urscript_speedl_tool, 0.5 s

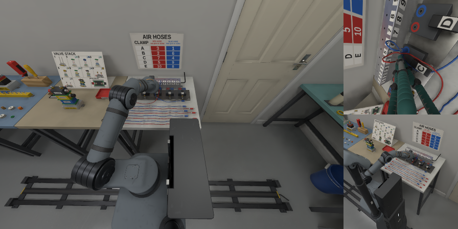R -139 626 777, 0 67 74, 86 38 -34, 15. Base. Head -89 52. Camera 1543, 0 79 62, 100 0 0

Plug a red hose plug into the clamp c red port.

speedl(in_tool([-0.004, 0.002, 0.000, -0.01, -0.01, 0.00]), a=5)
rq_move(196)
set_base([0.000, 0.000, 0.000])
set_head([0.00, 0.00])
